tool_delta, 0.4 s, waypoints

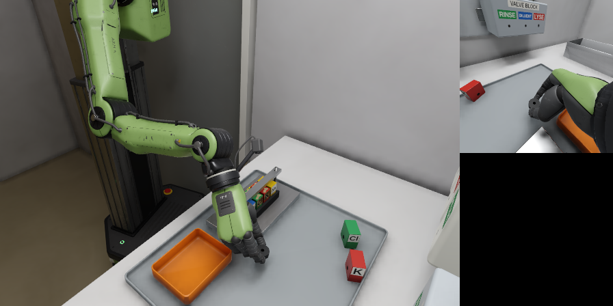R 60 484 385, 47 88 -6, -10 -2 -99, 10, tips 15 29 124, 15 64 125, 7 45 62, -10 43 55. Camera 537, 0 56 83, 100 0 0

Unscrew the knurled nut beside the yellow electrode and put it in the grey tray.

R480525526499502506490t501515496i503485495m500500500r500499501
